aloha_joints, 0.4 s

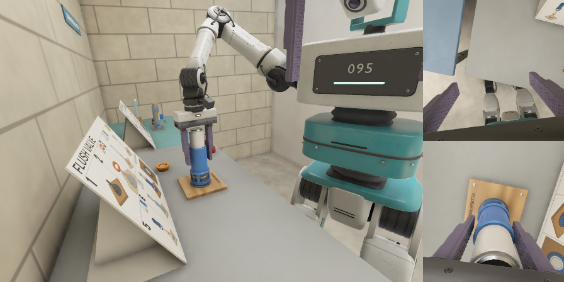R joints -17 133 -3 123 -62 51 137, 348 -373 103, 0 -1 -100, 95 -31 0, 68. L joints 139 11 -110 72 137 -98 55, 437 49 371, 0 0 -100, 0 -100 0, 128. Torso joints 324. Camera 741 125 383, -64 -70 -33, -72 69 -6
[2.418, 0.201, -1.925, 1.264, 2.395, -1.707, 0.968, 1.00, -0.292, 2.321, -0.058, 2.151, -1.086, 0.889, 2.391, 0.53, 0.324]

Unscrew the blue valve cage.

[2.419, 0.201, -1.925, 1.265, 2.395, -1.707, 0.968, 1.00, -0.290, 2.319, -0.058, 2.152, -1.088, 0.890, 2.385, 0.21, 0.324]
